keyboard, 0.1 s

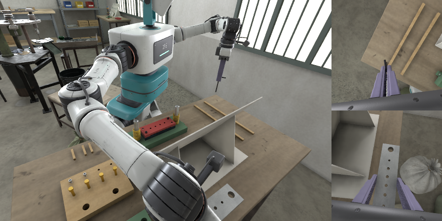R 114 444 187, 38 89 27, 56 1 -83, 56. L 303 371 842, 0 100 0, -34 0 -94, 4. Base. Camera 539, 2 58 82, 100 -4 0

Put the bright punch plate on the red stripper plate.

R> x10 L> x4
